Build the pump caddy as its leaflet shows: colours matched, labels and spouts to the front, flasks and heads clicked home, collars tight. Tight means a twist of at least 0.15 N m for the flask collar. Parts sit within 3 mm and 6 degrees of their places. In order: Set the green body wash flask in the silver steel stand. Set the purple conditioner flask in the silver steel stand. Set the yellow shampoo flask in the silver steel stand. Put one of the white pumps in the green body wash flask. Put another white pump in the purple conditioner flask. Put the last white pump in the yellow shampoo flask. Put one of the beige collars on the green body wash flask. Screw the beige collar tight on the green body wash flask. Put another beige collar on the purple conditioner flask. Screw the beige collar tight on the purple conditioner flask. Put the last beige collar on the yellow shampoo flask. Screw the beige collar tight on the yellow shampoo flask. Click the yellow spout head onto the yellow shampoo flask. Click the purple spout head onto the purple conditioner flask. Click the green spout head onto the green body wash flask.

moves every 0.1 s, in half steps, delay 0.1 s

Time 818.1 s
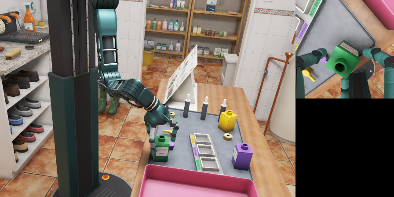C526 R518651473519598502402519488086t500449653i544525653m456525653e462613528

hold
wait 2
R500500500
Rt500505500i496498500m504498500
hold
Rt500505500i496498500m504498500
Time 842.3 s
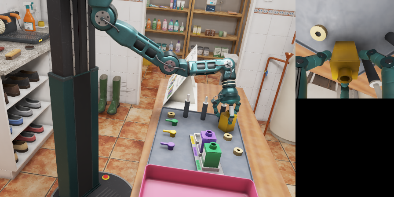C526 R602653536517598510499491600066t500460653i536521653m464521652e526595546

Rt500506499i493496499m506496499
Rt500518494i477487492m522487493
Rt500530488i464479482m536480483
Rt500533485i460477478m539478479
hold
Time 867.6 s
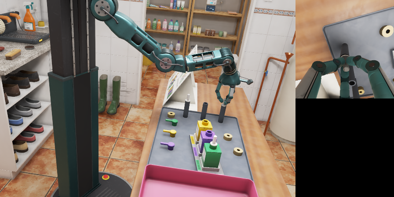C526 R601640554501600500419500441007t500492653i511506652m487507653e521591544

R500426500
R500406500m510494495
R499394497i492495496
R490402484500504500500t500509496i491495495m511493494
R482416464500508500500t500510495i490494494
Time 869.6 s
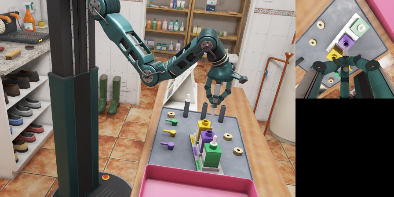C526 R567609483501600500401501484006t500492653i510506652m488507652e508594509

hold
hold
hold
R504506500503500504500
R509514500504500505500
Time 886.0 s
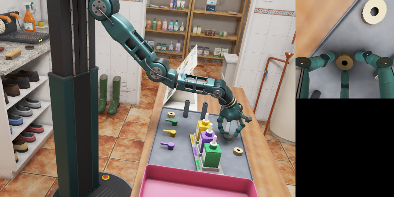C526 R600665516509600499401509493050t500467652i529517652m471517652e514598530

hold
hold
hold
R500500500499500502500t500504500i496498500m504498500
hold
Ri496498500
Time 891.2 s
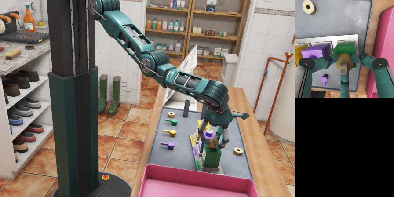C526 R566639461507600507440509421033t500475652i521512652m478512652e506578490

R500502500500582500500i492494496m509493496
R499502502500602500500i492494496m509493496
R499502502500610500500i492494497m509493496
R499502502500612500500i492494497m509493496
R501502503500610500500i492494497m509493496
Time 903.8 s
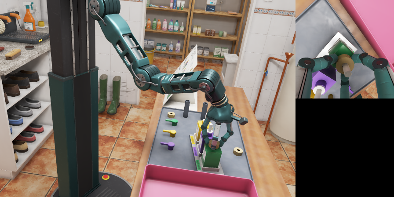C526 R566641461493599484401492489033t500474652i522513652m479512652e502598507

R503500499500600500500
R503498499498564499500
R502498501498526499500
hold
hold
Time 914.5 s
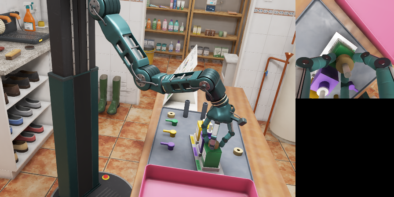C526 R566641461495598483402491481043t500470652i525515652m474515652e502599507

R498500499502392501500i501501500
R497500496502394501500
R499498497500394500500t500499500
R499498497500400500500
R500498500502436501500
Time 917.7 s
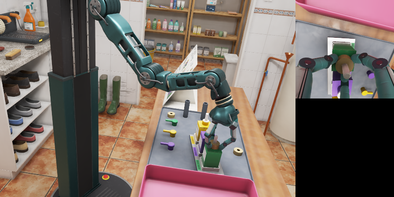C526 R567641461486599490411492545034t500475652i521512652m478513652e505597510

hold
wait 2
Rt500507497i492496497m510493495
R497500501
hold
Rm509494496
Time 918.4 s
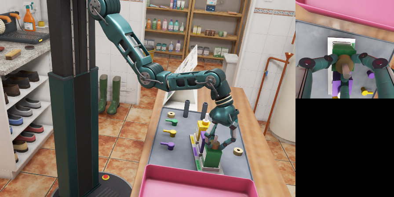C526 R567641461486599490411492545034t500474652i521512652m478512652e505598510

hold
hold
R500498500500498500500t500504498i496498498m504497498
R499498502500496500500t500499500i499500500m501500500
R499498502500494500500i501500500m499500500
R499500502500486500500t500498500i501501500m499501500
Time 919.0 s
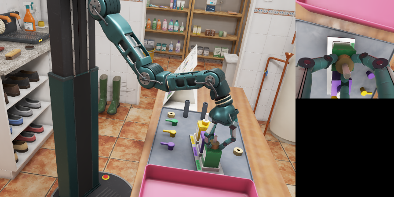C526 R566641461486599490410492544036t500473652i522513652m477513652e505598510

R498500499500456500500t500498500i502501500m498501500
R497500501500426500500t500497500i502501500m498501500
R497500501500406500500t500498500i502501500
R497500501500398500500i503502500
R496500498500394500500t500499500m498501500
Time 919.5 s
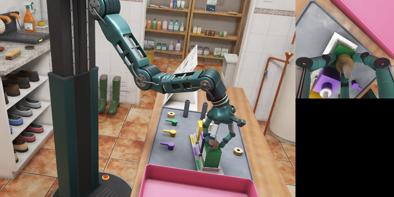C526 R566641461493598484401492490042t500470652i524514652m475514652e502599508

R498500499500392500500
R498500499500392500500
R499500497500394500500
R499500497500394500500
R499500497502400501500
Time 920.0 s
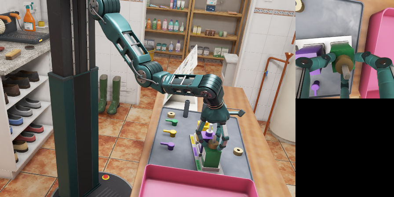C526 R566641461510598484451491413045t500469652i527515652m473515652e503592500

R498498499502436501500
hold
R499500502500496500500
hold
hold
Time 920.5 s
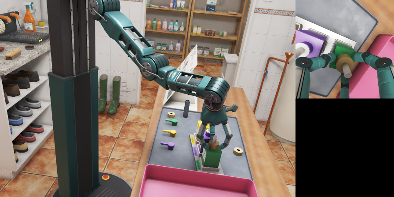C526 R566641461515598490487492401045t500469652i527515652m473515652e507583495

R501500498500508500500t500502500i498499500m502499500
R501500498500520500500t500507500i493496500m506496500
R500500500500548500500t500511500i490494500m510494500
R501500503500574500500t500505500i496498500m504497500
R503502504500592500500t500505498i493496497m507496497
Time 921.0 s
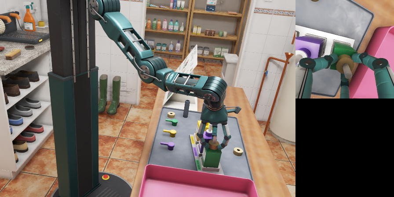C526 R566641461512598487465492407035t500475653i522513653m477513653e506586496

R504502502500602500500t500512494i482490490m517490490
R504502502500606500500t500520490i474485484m526485484
R503502499500606500500t500520490m525486485
R503500499501608498500m524486486
R501498498498608499500
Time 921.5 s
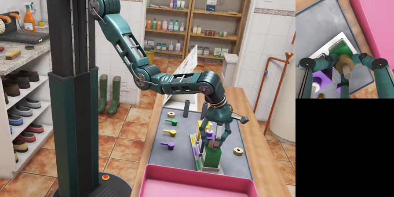C526 R566641461496599484405491471032t500476652i521512652m479512651e502597505

R503498499498606499500
R503500499498600499500
R503498499498566499500
R500498500498528499500
hold
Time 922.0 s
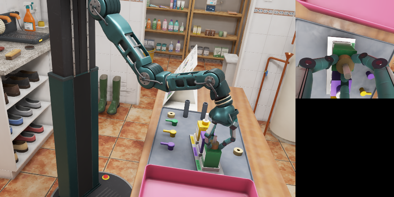C526 R567641461486599490410492544032t500476651i521512652m479512651e505598510

hold
hold
R500500500499504502500t500509496i487493494m513493494
R500500500499506502500t500501500i499500500m501500500
Rt500499500i501500500m499500500
Rt500499500i501501500m499501500
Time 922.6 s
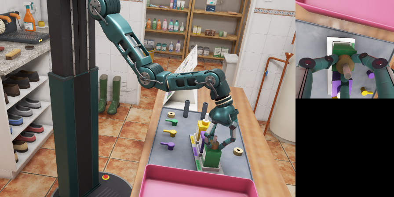C526 R567641461486599490411492546033t500476651i521512652m478513652e505598510

Rt500498500i501501500m499500500
Rt500498500i502501500m499501500
R500498500
R500488500500494500500t500495500i505503500m496502500
R500474500501486498500m496502500
R499452502498484495500t500496500
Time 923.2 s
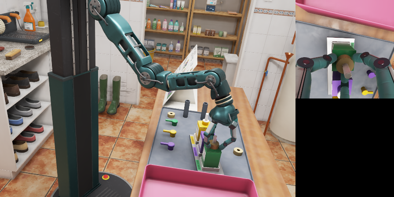C526 R567640461486599490411492545041t500471652i525514652m475515652e506597510

R502432505494484486500i502501500
R508426511486480466500
R513430518476476445500t500499501
R519448525470472435500
R525464531465470433500
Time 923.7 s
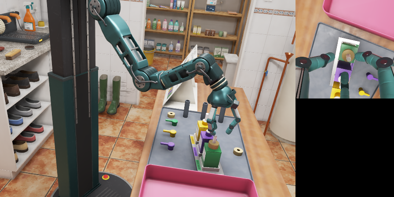C526 R569625463511597479406517529049t500467652i529516652m472516652e499604513

R537480537462466438500
R548492542463464450500
R562504550474460480500
R574516553486458513500
R577518551501458543500
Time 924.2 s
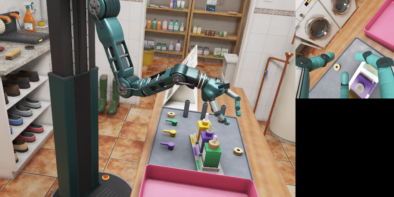C526 R581619472559573466420559489050t500467653i529517652m472516652e484616524

R571522545514464561500
R560516537522472563500
R549514532523478556500
R538508526518484545500
R529506522514488534500
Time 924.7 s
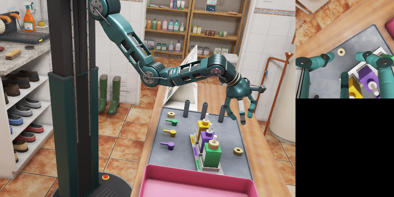C526 R597624484526596489408522467050t500467653i529517652m472516652e511595514

R520504517510492521500
R516502513506496510500
R509502509503500504500
hold
hold
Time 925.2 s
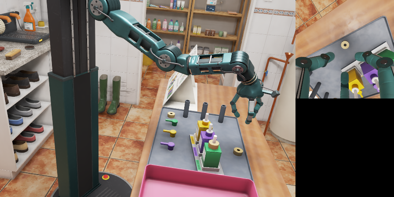C526 R602625488509600498408508463050t500467653i529517652m472516652e522578512

hold
R500502500
R500510500e500508500
R500526500e500522500
R500540500e500536500
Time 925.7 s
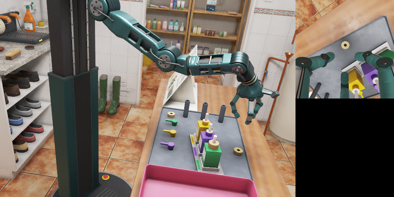C526 R602627488509600498407508463050t500467653i529517652m472516652e522579512

R500550500e500544500
R501550498e500544500
R500546500e500544500
R500540500e500542500
R500540500e500542500
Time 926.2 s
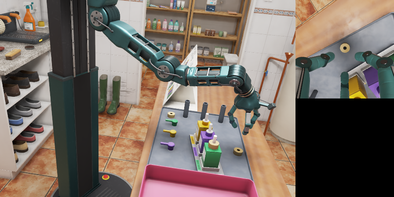C526 R602639488509600498407508463050t500467653i529517652m472516652e521589512

R500542500e500542500
R500542500e500542500
R500540500e500542500
R500540500e500542500
R498540499e500542500
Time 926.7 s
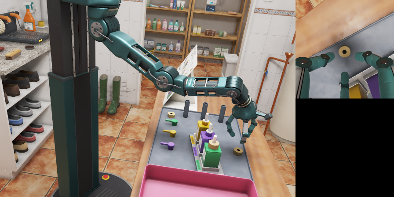C526 R602651488509600498407508463050t500467653i529517652m472516652e521603512

R498532499e501538498
R500520500e503530499
hold
hold
hold
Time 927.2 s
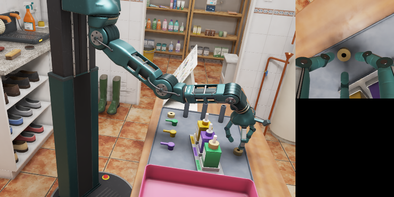C526 R602655488509600498407508463050t500467653i529517652m472516652e522609512

hold
hold
R500516500
R499530502
R499542502499498502500
R499544502
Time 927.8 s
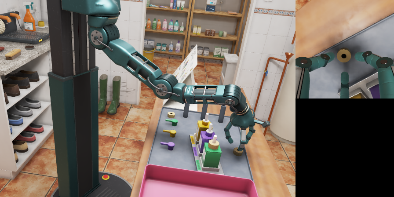C526 R602658488509600498407508463050t500467653i529517652m472516652e521609512

R500538500
R500528500
hold
R500504500
hold
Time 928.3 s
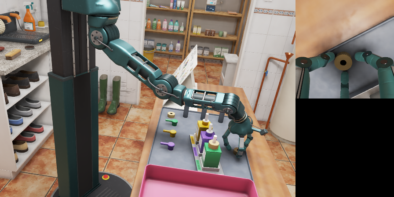C526 R602666489508600497408507462050t500467653i529517652m472516652e521609512

hold
Rt500504500i498499500m502499500
Rt500506500i496498500m504498500
Rt500506500i496498500
Rt500506500i496498500m504498500
Rt500506500i496498500m504498500
Rt500506500i496497500m504498500
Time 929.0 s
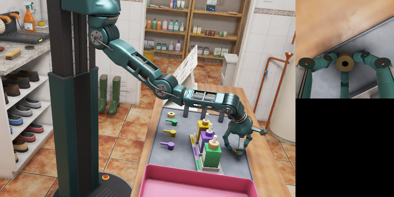C526 R602667489509600497408507462040t500473653i525514652m475514652e521609512

Rt500500499i499500500m504498501
Rt500502499i498499499m501500500
Rt500506498i494496498m505497498
Rt500510497i489494496m508495496
Rt500508497i491494496m507496496
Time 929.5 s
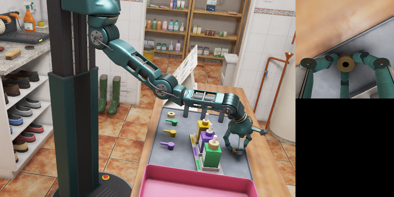C526 R602666489509600497408507462035t500476653i524514653m478513653e521609512

hold
Rm507496497
hold
hold
R500496500
R500490500e500490500
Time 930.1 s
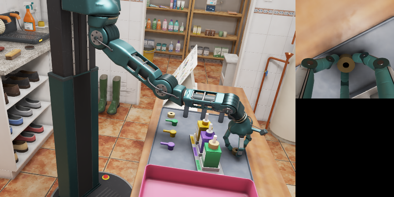C526 R602667489509600497408507462033t500478652i523513652m478513652e521609512

R500478500e500478500
R500466500e500466500
R499456502e500460500
R500448500e500456500
R500446500e500458500
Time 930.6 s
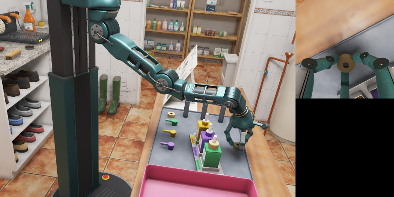C526 R602658489509600498408507462033t500478652i523513652m478513652e521603512

R500454500e500458500
R498458499e500458500
R498460499e500456500
R500454500e500456500
R500456500e500456500
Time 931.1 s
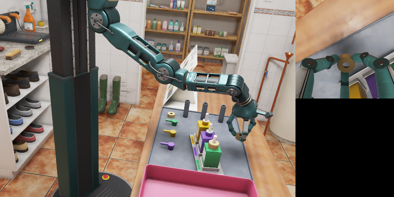C526 R602646489509600497408507462033t500478652i523513652m478513652e521592512

R500456500e500456500
R500456500e500456500
R500458500e500456500
R500458500e500456500
R500460500e500456500
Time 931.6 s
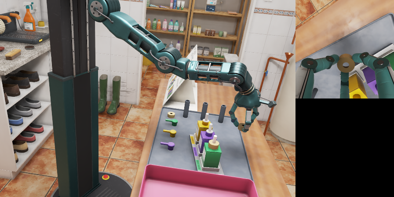C526 R602634489509600497408507462033t500478652i523513652m478513652e521579512

R500456500e500458500
R500458500e500458500
R500458500e500458500
R499460502e500458500
R500458500e500456500
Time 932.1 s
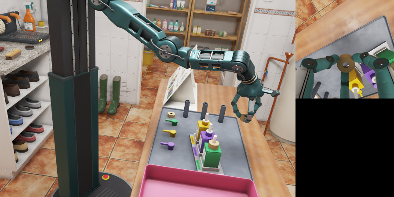C526 R602624489509600497408507462033t500478652i523513652m478513652e521570512

R500462500e500456500
R500468500e500458500
R500480500e500472500
Rt500506498i491496497m508497497
Ri491496497m508497497
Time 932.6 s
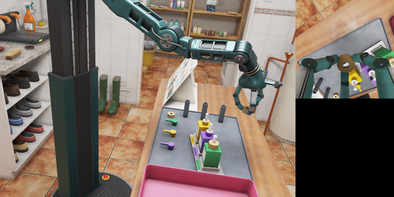C526 R602617489509600497408507462033t500478652i523513652m478513652e521559512

Ri491496497m508497497
Ri491496497m508497497
Ri491496497m508497497
R497496501i491496497m508497497
R492492498500496500500i491496497m508497497
R482488495500490500500i491496497m508497497
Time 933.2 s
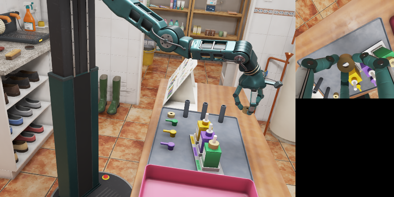C526 R602616489509600497408507462033t500477653i523513652m478513652e521560512

R460488491500476500500i491496497m508497497
R437492488500462500500i491496497m508497497
R411502482502448501500t500507497i490495496m509496496
R399510478501440503500t500508497i488494496m510496496
R393522477501436503500t500509497i487494495m511495496
